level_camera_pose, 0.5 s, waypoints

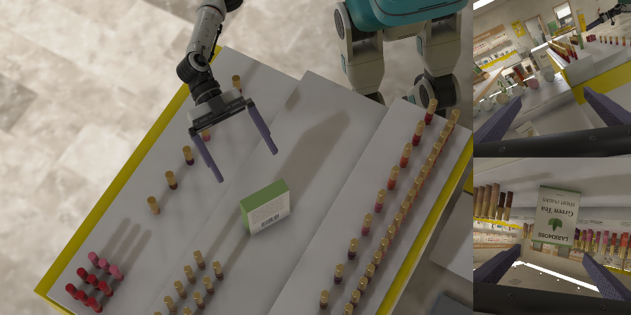R -88 1508 712, 47 20 -86, 88 2 48, 128. L 778 1468 1140, -57 27 -78, -74 25 63, 128. Camera 1675, -7 90 43, 100 7 0
R478877428547520414588502548128 L695867535443527422426525563128

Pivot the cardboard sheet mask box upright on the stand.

R475872434547521414588501548128
